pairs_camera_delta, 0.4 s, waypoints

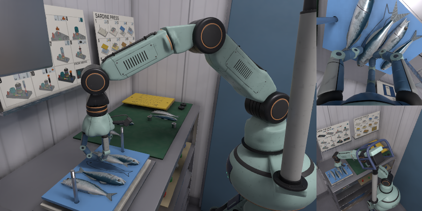R -187 161 645, -4 93 35, -31 32 -89, 21, tips 0 -25 147, 9 12 142, -7 13 142. Base. Camera 1381, 4 -93 -36

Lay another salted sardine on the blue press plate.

position x=+0 y=+20 z=+10 rotation rx=+0.1 ry=-2.3 rz=-0.9 grip=-15 thumb thumb_x=+0 thumb_y=+14 thumb_z=-5 index index_x=-1 index_y=-8 index_z=-3 middle middle_x=+0 middle_y=-9 middle_z=-2 | base forward=+0 left=+0 turn_left=+0.0
